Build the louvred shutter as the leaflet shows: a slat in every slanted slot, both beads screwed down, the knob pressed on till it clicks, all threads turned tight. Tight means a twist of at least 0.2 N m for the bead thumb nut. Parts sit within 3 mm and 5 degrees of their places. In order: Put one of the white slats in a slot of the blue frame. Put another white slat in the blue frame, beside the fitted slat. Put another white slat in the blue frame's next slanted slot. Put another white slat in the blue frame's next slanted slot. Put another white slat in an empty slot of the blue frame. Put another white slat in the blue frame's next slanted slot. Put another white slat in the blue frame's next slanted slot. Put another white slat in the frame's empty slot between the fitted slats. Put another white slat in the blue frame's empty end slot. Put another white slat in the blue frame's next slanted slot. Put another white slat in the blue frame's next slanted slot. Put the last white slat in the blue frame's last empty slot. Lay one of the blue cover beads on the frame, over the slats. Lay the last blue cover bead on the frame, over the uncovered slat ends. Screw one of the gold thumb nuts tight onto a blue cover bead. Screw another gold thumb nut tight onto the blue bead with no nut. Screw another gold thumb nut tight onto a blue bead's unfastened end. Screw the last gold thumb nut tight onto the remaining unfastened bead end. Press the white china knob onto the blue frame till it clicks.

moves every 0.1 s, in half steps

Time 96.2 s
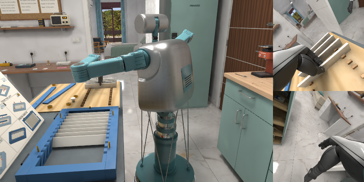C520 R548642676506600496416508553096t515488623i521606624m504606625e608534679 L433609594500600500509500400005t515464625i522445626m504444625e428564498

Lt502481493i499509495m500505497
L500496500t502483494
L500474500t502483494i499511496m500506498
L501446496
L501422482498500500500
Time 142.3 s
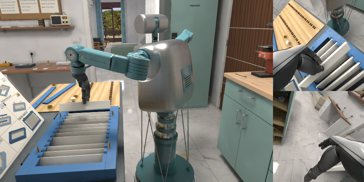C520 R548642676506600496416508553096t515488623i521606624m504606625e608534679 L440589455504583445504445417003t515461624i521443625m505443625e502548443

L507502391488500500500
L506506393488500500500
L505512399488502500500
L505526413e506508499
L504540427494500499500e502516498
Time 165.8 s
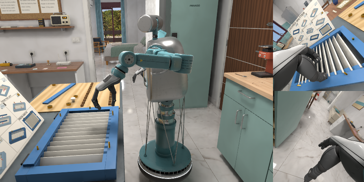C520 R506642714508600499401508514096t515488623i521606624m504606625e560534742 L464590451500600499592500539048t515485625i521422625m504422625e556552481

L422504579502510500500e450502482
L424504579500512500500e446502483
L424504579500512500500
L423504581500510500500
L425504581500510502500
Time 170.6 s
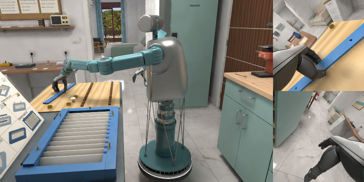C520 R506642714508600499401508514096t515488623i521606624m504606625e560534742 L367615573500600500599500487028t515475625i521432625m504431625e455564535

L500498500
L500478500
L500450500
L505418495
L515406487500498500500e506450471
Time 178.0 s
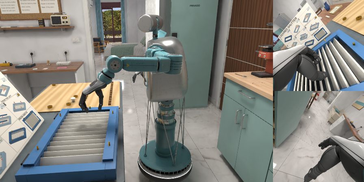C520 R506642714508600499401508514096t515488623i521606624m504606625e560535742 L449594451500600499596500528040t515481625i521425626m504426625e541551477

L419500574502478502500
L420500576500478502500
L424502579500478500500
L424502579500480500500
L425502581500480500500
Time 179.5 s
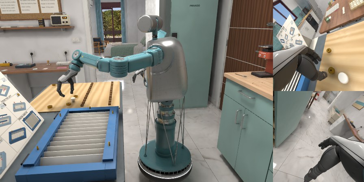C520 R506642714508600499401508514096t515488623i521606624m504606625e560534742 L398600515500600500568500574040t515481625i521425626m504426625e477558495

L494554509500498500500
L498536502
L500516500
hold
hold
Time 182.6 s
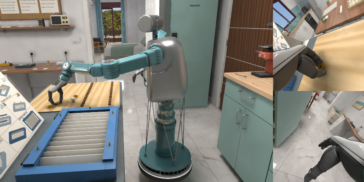C520 R506642714508600499401508514096t515488623i521606624m504606625e560534742 L380615520500600500567500574021t515473625i521437626m504439626e465564511

Lt501481495i499510497m500502498
Lt501485496i500509497
Lm501504498
L500496500i499510497
L500476500
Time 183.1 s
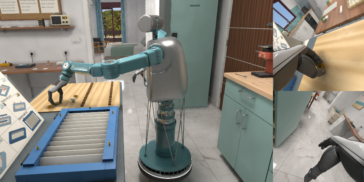C520 R506642714508600499401508514096t515488623i521606624m504606625e560534742 L380615520500600500567500574018t515471625i522437626m504437625e465564511

L500448500t501486496
L502418498
L512404492500498500500
L537416475500494500500t501485496i499511497e521462465
L565440458500490500500m500505498e544474441
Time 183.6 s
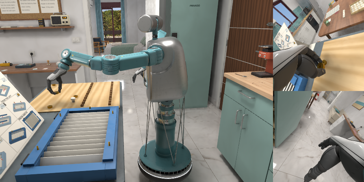C520 R506642714508600499401508514096t515488623i521606624m504606625e560534742 L383595518500600500566500576018t515470625i521437626m504437625e467557507

L584470445500488500500t502484495i499512496e558490430
L593490441500486498500t502483495e569498428
L595500439500486498500e576500431
L595502439500484498500
L597502439500484498500
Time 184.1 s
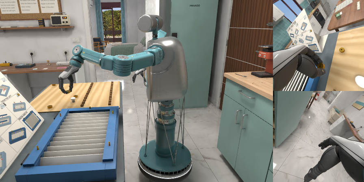C520 R506642714508600499401508514096t515488623i521606624m504606625e560534742 L407591503499600500556501583018t515470625i521437626m504437625e485555489

L597502439500484498500
L595500439500484498500
L595502439500484498500
L595502439500482498500
L595500439500480498500
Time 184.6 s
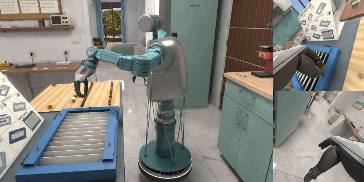C520 R506642714508600499401508514096t515488623i521606624m504606625e560534742 L432592487499600500543500590018t515470625i521437626m504437625e509553478

L593500439500478498500e591494481
L593500441500474498500
L591500442500470500500
L588500446500466500500
L574500453500464498500
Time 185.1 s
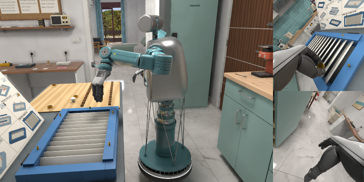C520 R506642714508600499401508514096t515488623i521606624m504606625e560534742 L457591471499600500519500598018t515470625i521437626m504437625e532551475

L559502460500462498500
L549508467500462498500
L546516472500466500500
L532530482500476500500
L516536489500488500500
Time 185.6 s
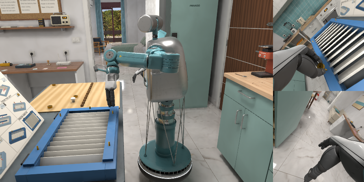C520 R506642714508600499401508514096t515488623i521606624m504606625e560534742 L470595463499600500488500599018t515470625i521437626m504437625e539550476

L505526495
L500510498500498498500
hold
hold
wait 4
L498498500
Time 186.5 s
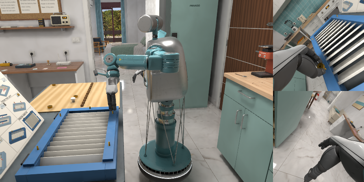C520 R506642714508600499401508514096t515488623i521606624m504606625e560534742 L470599462500600500486500599018t515470625i521437626m504437625e539550476

hold
hold
hold
L500504502
L500510502
L500512500
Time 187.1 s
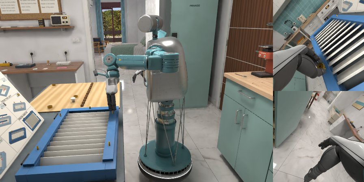C520 R506642714508600499401508514096t515488623i521606624m504606625e560534742 L470599463500600500486500599018t515470625i521437626m504437625e539550476

L502510500
L502510500
L500510500
hold
hold
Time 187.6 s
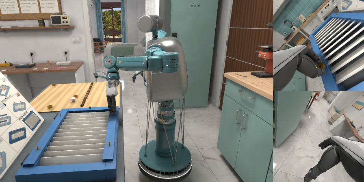C520 R506642714508600499401508514096t515488623i521606624m504606625e560534742 L470602463500600500486500599018t515470625i521437626m504437625e539550476

hold
L502506500t502480494i499514495m500506498
L502510500500504502500i499515495
L502508500500524502500
L502502498500548500500t502479493
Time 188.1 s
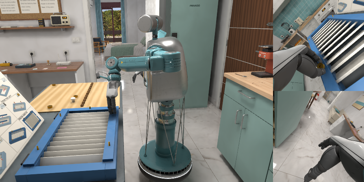C520 R506642714508600499401508514096t515488623i521606624m504606625e560534742 L470603463500600500498500600017t516470625i521437626m503438625e541549477

L502502498500576500500
L502502500500598500500m501505498
L502502500500610500500
L502504500500610500500
L502502498500598500500e538456526
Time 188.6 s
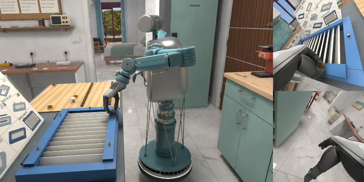C520 R506642714508600499401508514096t515488623i521606624m504606625e560534742 L471603463501600500577500564017t516470625i521437626m503438625e560545483

L502502498502582500500e515450517
L501502496500574500500
L501502496500574502500t500480494
L501502496500576500500
L501502496500582500500
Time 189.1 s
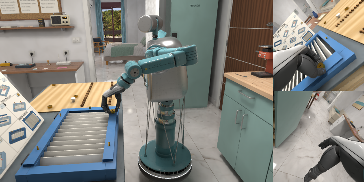C520 R506642714508600499401508514096t515488623i521606624m504606625e560534742 L471603463501600499600499500017t517470625i521437626m504438625e562543484

L501502496502594500500
L498502498502606500500t498480493
L498502498500612500500
L498502498500612500500
L498502498500612500500
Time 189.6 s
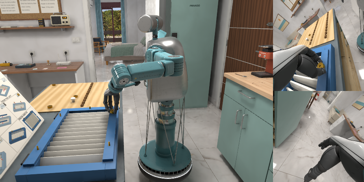C520 R506642714508600499401508514096t515488623i521606624m504606625e560534742 L471603463500600500557500418017t516470625i521437626m504438625e545554477

L498502498500606500500t499486496i500511497m501504499
L496502497500588498500t500496499i500503499m500501499
L496500499500560498500t500501500i500499500m500499500
L498502500498518500500t500502500i499499500
L500502500498476500500t499502500i499499500m500498500
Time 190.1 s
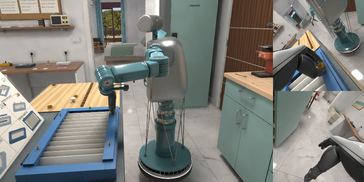C520 R506642714508600499401508514096t515488623i521606624m504606625e560534742 L471603462500600500511500401021t517472625i522434626m504437625e527554475

L500500500500432500500t499502500i499498500m500497500e563506502
L500500500500402500500t499506500i500495499m500494500
L500500500500388500500i500494499m500494500
L502498500502386500500i500496499
L500498500502386502500i500499500e596482529
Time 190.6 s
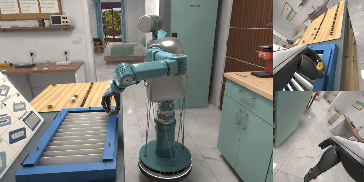C520 R506642714508600499401508514096t515488623i521606624m504606625e560534742 L471604462501600500585499447033t516477625i521428625m504430625e549553478

L500498500500388502500t499500500
L500498502500400502500
L500500502500414502500e532440523
L498500500500422502500
L500500502500426502500e502446513
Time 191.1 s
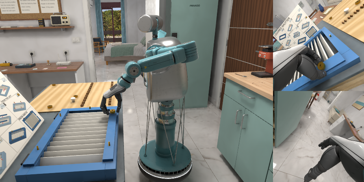C520 R506642714508600499401508514096t515488623i521606624m504606625e560534742 L471604462501600500596499528033t515477625i521429626m504429625e562540485

L499498504502428502500e495472505
L500500502502428502500
L498500498500418500500e476506487
L498500498498406500500t500497500i500502500m501501500
L498498500498396502500t500493500i500506500m501505500
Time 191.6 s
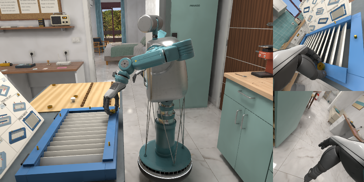C520 R506642714508600499401508514096t515488623i521606624m504606625e560534742 L471603463500600500551499586031t515476625i521430626m504430625e556537483

L498498500500390502500
L500500498500402500500t500494500i500506500m500505500
L500500500498426498500t500499499i500506500m500505500
L500502500498472498500t501499499i500506500m500505500e471516490
L500502500500520498500i500501499m500505500
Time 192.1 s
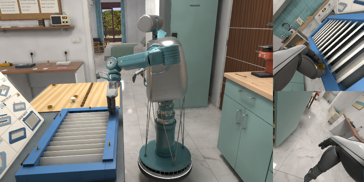C520 R506642714508600499401508514096t515488623i521606624m504606625e560534742 L470603462500600499495501600021t515474625i521437626m504437626e540541478

L502502500502564498500t501492498i500504498m500500499
L502502500502594500500t501484496i499508497m500501498
L500500500500606500500t500477494i499513496m500503498e585480533
L502500500500608500500m500505498
L502500498500596500500t500480494e539460528
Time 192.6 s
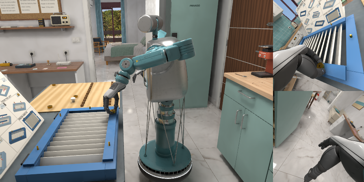C520 R506642714508600499401508514096t515488623i521606624m504606625e560534742 L471603463501600500572499569018t516470624i521437625m504437625e557536484

L502500498502578502500i499514496e512446523
L501500496502568502500
L501500494500564502500
L501500494500566500500
L499500494500568500500
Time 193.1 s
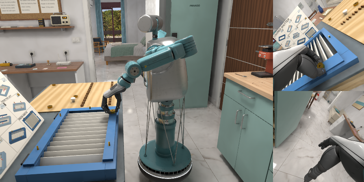C520 R506642714508600499401508514096t515488623i521606624m504606625e560534742 L471603463501600500599499514018t516470624i521437626m504437625e560534486

L499500496500572500500
L499500496500586502500t498481494
L499500496500602500500
L499500496500610500500
L499500496500612500500
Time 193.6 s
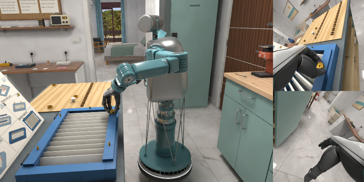C520 R506642714508600499401508514096t515488623i521606624m504606625e560534742 L471603463500600499575499434018t516470624i521437626m504437625e551550479

L496500497502612500500
L496500497502610500500t498485495i500512496m500505498
L496498497500592500500t499494499i500505499m500502500
L496498499500568500500t500501500i500499500m500499500
L496500499500540500500i499499500
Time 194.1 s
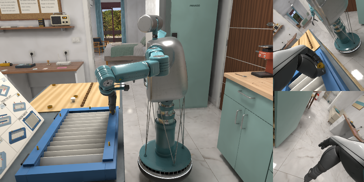C520 R506642714508600499401508514096t515488623i521606624m504606625e560534742 L471603462500600500505500400020t516471625i521435626m504436625e527553475

Lt500502500i499498500m500498500
Lt500502500i500498500m500498500
Lt500505500i500495500m500495500
Lt499506500i500493499m500495500
Lt499504500i500496499
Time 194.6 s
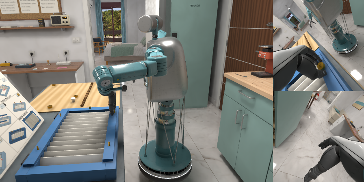C520 R506642714508600499401508514096t515488623i521606624m504606625e560534742 L471603462500600500502500400032t516477625i521429626m504430625e525553475

hold
L500500502500498500500i500501500
L500500502500486500500
L502500500500466500500
L502500498500432500500
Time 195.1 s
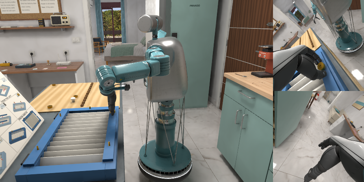C520 R506642714508600499401508514096t515488623i521606624m504606625e560534742 L470604463500600500520500402033t515478625i521429626m504429625e528553475

L502500500500404500500e596498508
L502500500500390500500
L500500500500386502500
L500500500500384502500
L502498500500388502500
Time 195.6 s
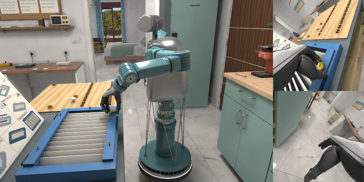C520 R506642714508600499401508514096t515488623i521606624m504606625e560534742 L471604462501600499593498464033t515478625i521429626m504429625e553549480

L502498500502402502500
L500498500500418502500
L500500500500426502500
L500500502500432502500
L499500504502438502500e481440515
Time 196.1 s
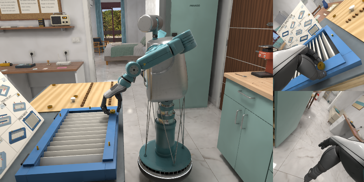C520 R506642714508600499401508514096t515488623i521606624m504606625e560534742 L471604463501600500594499534033t515478625i521429626m504429625e558528487

L497500504502440502500e496492501
L498500500500436500500e507540487
L498500498500418500500e492550478
L498498498500400502500t500496500i500504500m500503500
L498498498498390500500t500494500i500506500m500505500
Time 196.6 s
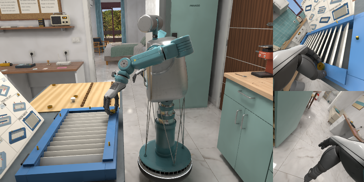C520 R506642714508600499401508514096t515488623i521606624m504606625e560534742 L471603463500600501547499588030t515476625i521431626m504431625e555533484

L500500500498390500500t500494500i500506500m500505500
L500502500498408500500t500494500i500506500m500505500
L500500500498436498500t500499500i500506500m500505500
L502500500500484498500i500501500m500505500e487516493
L502502500500534498500m500505500
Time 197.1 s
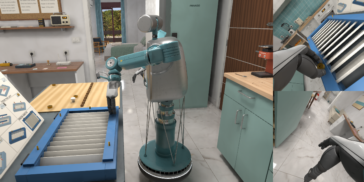C520 R506642714508600499401508514096t515488623i521606624m504606625e560534742 L470603463499600500498500600021t515473625i521436626m504438626e540538478

L502502500500574498500t501490498i500506498m500502499
L502502500500598498500t500482495i500512496m501502498
L500500500502608500500t501476493i499516495m501504498
L500500502502606500500t501478493m501504498
L500500500502592500500t502479493m500505498
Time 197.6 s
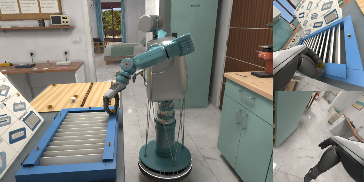C520 R506642714508600499401508514096t515488623i521606624m504606625e560534742 L471604463501600500576499566017t515470625i521436626m504438625e557532485

L500500500500576502500
L500500500500566502500
L500500498500564500500
L500500498500566500500
L500500498500568500500
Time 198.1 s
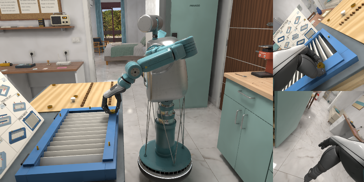C520 R506642714508600499401508514096t515488623i521606624m504606625e560534742 L471604463500600500599500510017t516470624i521436626m504439625e560535485

L500500500500576500500
L498500500500592500500
L498500500500606498500
L500500500500612498500
L500500500500612500500t500480493i500517494
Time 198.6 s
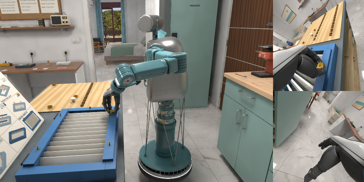C520 R506642714508600499401508514096t515488623i521606624m504606625e560534742 L471604462499600500571501429017t516470624i521436626m504439625e549551478

L500500500500612500500
L500498500498606498500t500487497i499511497m500503499
L500498502498586498500t500497500i499502500m500501500
L500498502498556498500t501501500i499499500m500499500
L500500500498514498500t500501500i499498500m500498500
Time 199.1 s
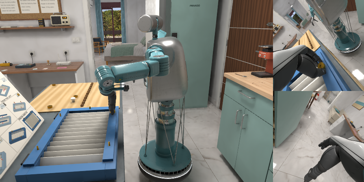C520 R506642714508600499401508514096t515488623i521606624m504606625e560534742 L470603463499600501506501400020t516472625i521435626m504438625e527553475

L502500500499470496500t500501500i499498500m500497500
L502500498498428498500t500502500i500497500m500497500
L502500498500400500500t500506499i500494499m500493500
L504500501500388500500t499506499e609492517
L502500500500386500500t499503499i500497499m500495500
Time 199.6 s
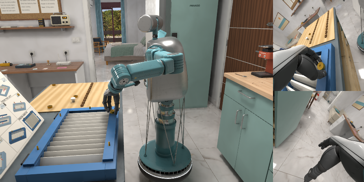C520 R506642714508600499401508514096t515488623i521606624m504606625e560534742 L471604462501600499574499432033t516478624i521429625m504431625e544551477

L500500500500384500500
L502500500502390502500
L502498502500406502500
L500498500500418502500
L500498500500426502500
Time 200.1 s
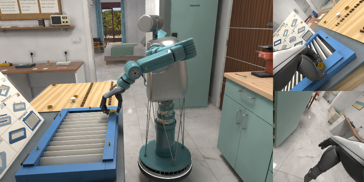C520 R506642714508600499401508514096t515488623i521606624m504606625e560534742 L471604462501600500599499514033t515478624i521429625m504430625e560536485

L500498502500434502500e479412522
L499500504500440500500e481448513
L499502504502440500500e498500500
L500500500502432502500e507540487
L498500498500414502500e488548477
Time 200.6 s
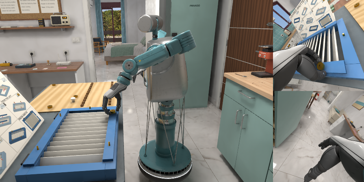C520 R506642714508600499401508514096t515488623i521606624m504606625e560534742 L471604463500600501574499568033t515478624i521429625m504430625e558529486

L498498498498398500500t500497500i500503500m500503500
L498498498498388500500t500496500i500504500m500504500
L498500498498392500500i500504500m500504500
L500502500498412500500t500497500i500504500m500504500e424532473
L502502502500446498500t500497500i500504500m500504500
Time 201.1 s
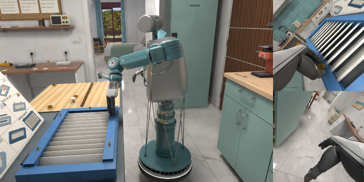C520 R506642714508600499401508514096t515488623i521606624m504606625e560534742 L470603463499600500495500600024t515474624i521434625m504435625e542536479

L502500500500496498500i500504500m500504500
L500500500500544498500t500497500i500504500m500505500
L500500500500582500500t500501500i500499500m500505500
L502502500500602500500t500499500i500501500m501500500e582476530
L502502502500608500500t500491498i500506498m501501499
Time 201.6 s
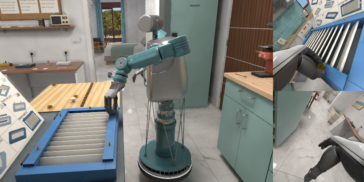C520 R506642714508600499401508514096t515488623i521606624m504606625e560534742 L471604462501600500550500586022t516473624i521435626m504438625e551533482

L500502502502602500500t501483495i500512496m500502498
L500500502502586500500t501481494i500514495m500506497
L500498500502570502500i499512496
L500498498500562502500i499512496m501507497
L500498498500562500500
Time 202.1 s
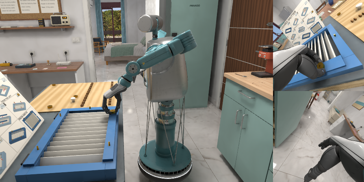C520 R506642714508600499401508514096t515488623i521606624m504606625e560534742 L471604463500600500594500533018t517471624i521437625m504438625e558528487

L500498498500566500500t500483495
L500498498500570500500
L500498498500578500500
L500498500500592500500
L500498500500606500500
